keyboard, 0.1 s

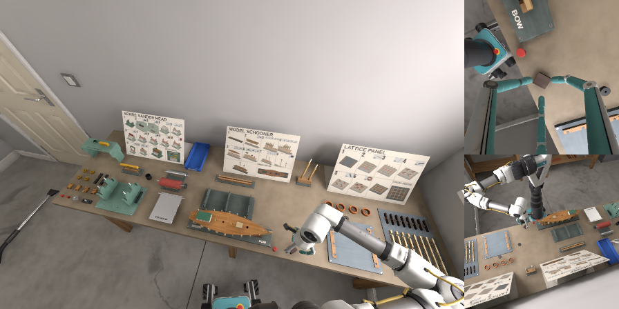R 290 980 215, 0 100 1, 89 -1 45, 49, tips 0 -30 200, 27 15 199, -27 15 200. Camera 1030, 0 78 62, 100 1 0

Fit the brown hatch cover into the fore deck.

> a1 f11 w1
